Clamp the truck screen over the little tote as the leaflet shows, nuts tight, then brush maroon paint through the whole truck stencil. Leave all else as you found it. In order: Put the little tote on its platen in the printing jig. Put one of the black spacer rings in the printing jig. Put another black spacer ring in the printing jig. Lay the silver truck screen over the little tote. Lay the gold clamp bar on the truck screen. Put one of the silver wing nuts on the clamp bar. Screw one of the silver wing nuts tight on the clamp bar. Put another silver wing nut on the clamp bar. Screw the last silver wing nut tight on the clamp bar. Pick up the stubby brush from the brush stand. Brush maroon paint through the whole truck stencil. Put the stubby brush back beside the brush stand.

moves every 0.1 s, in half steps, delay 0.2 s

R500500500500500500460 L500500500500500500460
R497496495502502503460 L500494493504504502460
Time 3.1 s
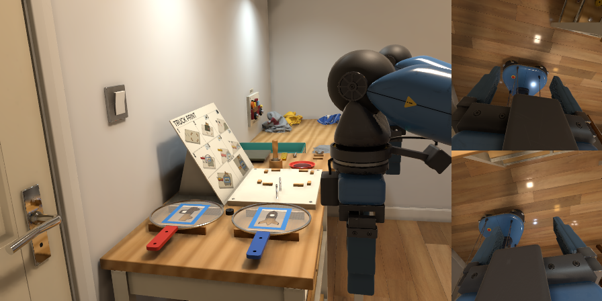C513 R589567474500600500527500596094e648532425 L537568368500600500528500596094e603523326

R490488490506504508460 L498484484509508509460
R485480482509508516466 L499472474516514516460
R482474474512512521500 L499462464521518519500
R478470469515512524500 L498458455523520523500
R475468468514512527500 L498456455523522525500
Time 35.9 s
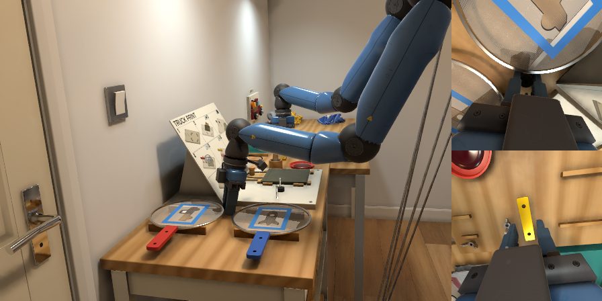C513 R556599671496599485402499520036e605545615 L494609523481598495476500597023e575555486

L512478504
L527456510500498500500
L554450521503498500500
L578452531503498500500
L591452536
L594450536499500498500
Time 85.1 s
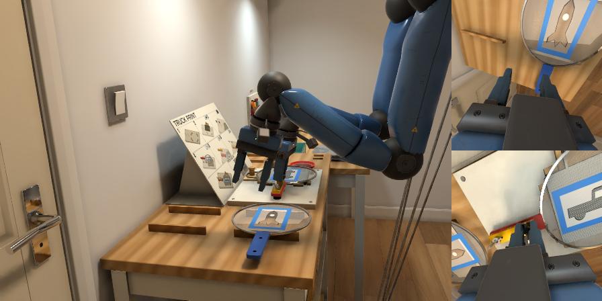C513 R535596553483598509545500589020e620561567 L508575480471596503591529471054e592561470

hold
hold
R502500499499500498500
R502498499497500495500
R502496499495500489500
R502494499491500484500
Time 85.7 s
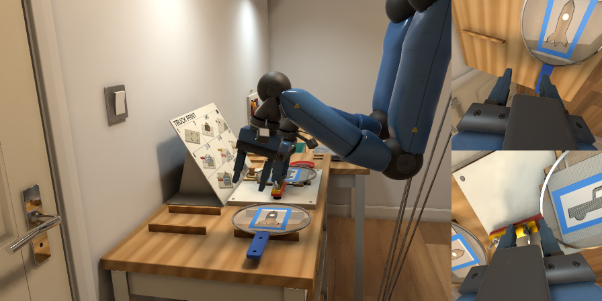C513 R535596553484598508545500589044e619560567 L508575480471596503591529471054e592561470

R502494499489500481500
R503494500492500481500
R501494502494498487500
R492496516497496495500
R483496532499494498500
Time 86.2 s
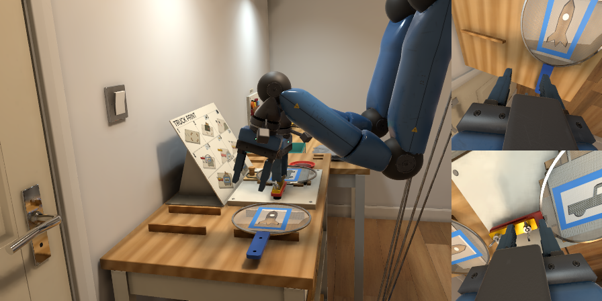C513 R536595553497600501545500589044e613559567 L508575480471596503591529471054e592561470

R482498540502492499500
R489498540500490500500
R509498533500492500500
R529500524500492500500
R551500506500492500500
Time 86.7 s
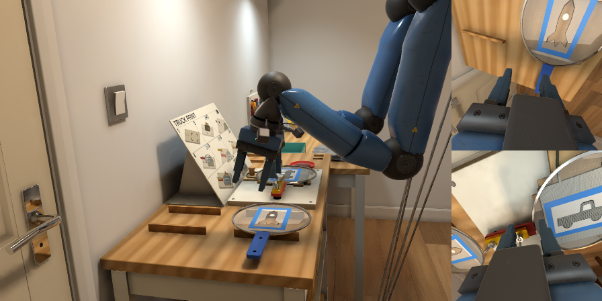C513 R533594561500600499539501592044e610558569 L508575480471596503591529471054e592561470

R563500485502492499500
R551500469502490499500
R524500461500490500500
R492500464500490500500
R469500473500490500500
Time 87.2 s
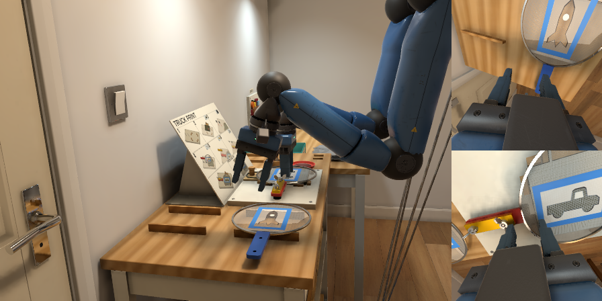C513 R544594560500600500532500595044e619561569 L508575480471596503591529471054e592561470

R445500492500492500500
R432498511500492500500
R444498528498492501500
R471500535498492501500
R501500536500492500500
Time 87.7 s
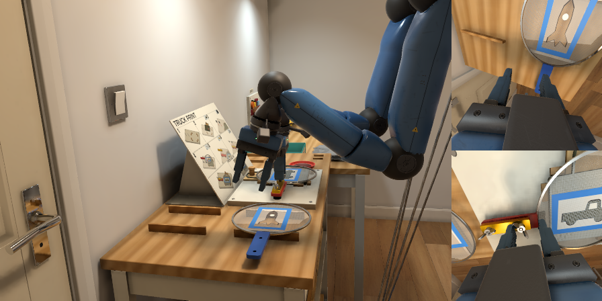C513 R533594557500600500523500597044e608558568 L508575479471596503591529472054e592561470

R524498530500492500500
R549498514500492500500
R565500496501490502500
R557500480502490499500
R531500468502490499500
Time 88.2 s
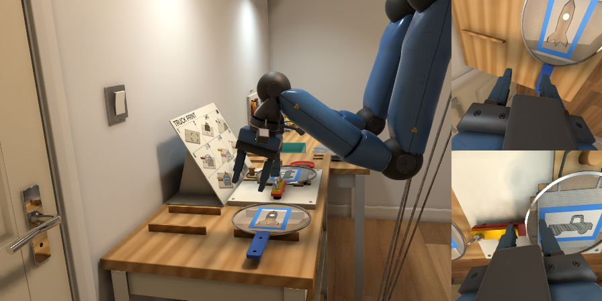C513 R536594563500600499517501599044e612559570 L508575480471596503591529471054e592561470

R499500464500492500500
R474500467499492498500
R447500481499490498500
R432500497500490500500
R440498515498492501500
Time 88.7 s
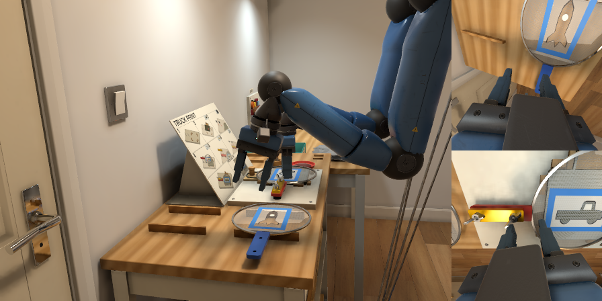C513 R540594556500600500507500600043e613559568 L508575480471596503591529471054e592561470

R465498530500492500500
R494498536501492502500
R517498535500492503500
R546500524500492500500
R565500508500490500500
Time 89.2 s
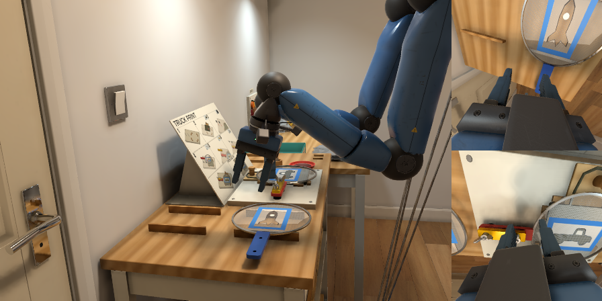C513 R530594561500600500499500600044e608558569 L508575479471596503591529472054e592561470

R559502490502490499500
R536500475500492500500
R507498465500492500500
R482500464500490497500
R452500470499490498500
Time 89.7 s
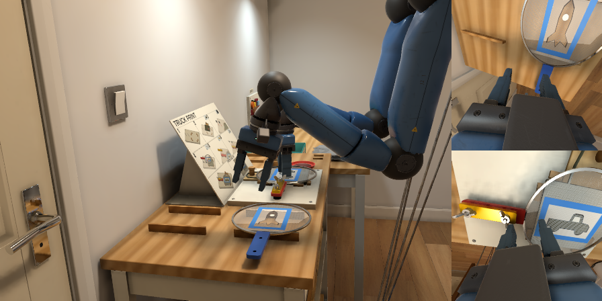C513 R542594561499600500491500600043e618560569 L508575480471596503591529471054e592561470

R434500483500492500500
R436498503500492503500
R459498522498490501500
R486500532500492500500
R509500537501492502500
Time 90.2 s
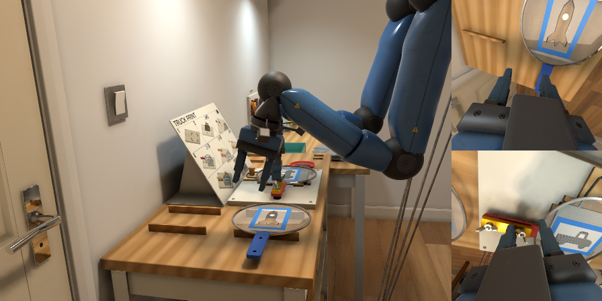C513 R529594556500600500482500598044e605556567 L508575479471596503591529472054e592561470

R540498533501492502500
R562498522500492500500
R560500502500490500500
R542500483502490499500
R514500468500492497500
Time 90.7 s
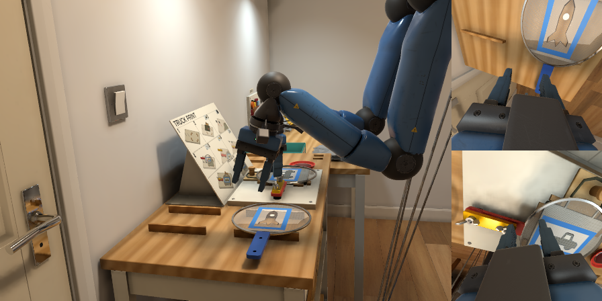C513 R537594563500600500474500597044e615560570 L508575480471596503591529471054e592561470

R490500461499492498500
R467500464500494500500
R453500472
R472502478
R503508483
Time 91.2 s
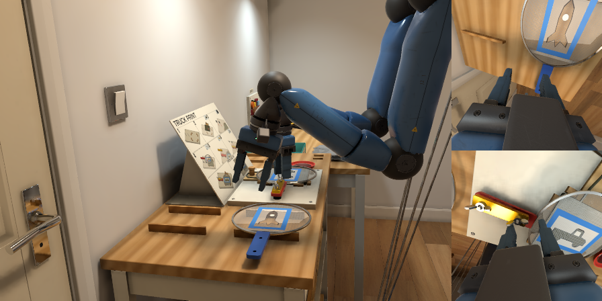C513 R536595556500600501468500595044e610558567 L508575480471596503591529471054e592561470

R516512491
R510510498
R506506501
hold
hold
